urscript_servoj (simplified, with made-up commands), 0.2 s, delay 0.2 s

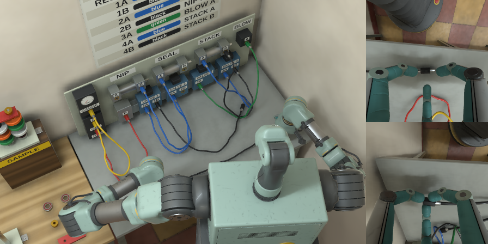R joints 27 23 -36 90 65 -112 -18, 500 -208 28, 16 0 -99, 5 100 0, 13, tips 0 -14 130, 12 4 131, -15 7 131. L joints 4 58 -46 129 71 -101 58, 249 298 39, 1 0 -100, -87 50 -1, 41, tips 0 29 133, 25 -14 132, -25 -14 133. Torso joints 511. Base. Camera -454 222 1761, 51 -2 -86, -5 -100 -1
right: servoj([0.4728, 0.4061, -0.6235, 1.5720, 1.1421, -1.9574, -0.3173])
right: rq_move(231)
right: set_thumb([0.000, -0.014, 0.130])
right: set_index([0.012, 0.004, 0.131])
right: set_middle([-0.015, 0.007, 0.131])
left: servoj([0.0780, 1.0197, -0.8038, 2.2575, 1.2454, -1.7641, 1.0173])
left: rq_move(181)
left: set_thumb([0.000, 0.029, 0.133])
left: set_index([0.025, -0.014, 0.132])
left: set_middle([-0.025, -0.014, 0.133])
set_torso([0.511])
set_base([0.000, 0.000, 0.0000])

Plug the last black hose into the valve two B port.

right: rq_move(255)
right: set_thumb([0.000, -0.012, 0.129])
right: set_index([0.001, 0.006, 0.125])
right: set_middle([-0.004, 0.001, 0.124])
left: servoj([0.0885, 1.0348, -0.7993, 2.2761, 1.2727, -1.7679, 1.0208])
left: rq_move(184)
left: set_thumb([0.000, 0.026, 0.133])
left: set_index([0.023, -0.013, 0.132])
left: set_middle([-0.022, -0.013, 0.133])
set_base([0.000, 0.000, -0.0001])
